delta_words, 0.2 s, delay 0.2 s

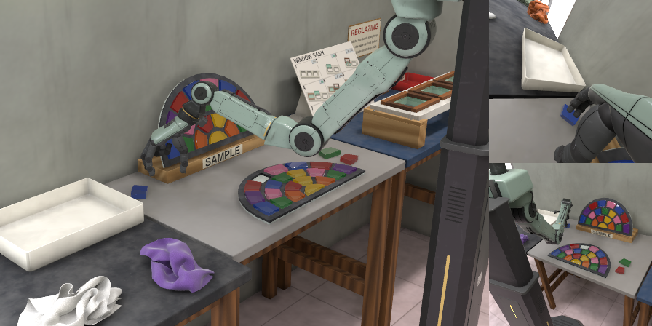R -231 832 1939, 1 100 -1, -100 1 -9, 74, tips 19 10 149, 31 103 150, 8 103 150, -13 49 79. Base. Camera 927, 0 39 92, 100 -1 0

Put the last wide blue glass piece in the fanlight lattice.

R left 69 down 19 away 11 tipaway 1 cw 2 tipleft 1 open 1t500500500i500500500m500500500r500500500 B500500500
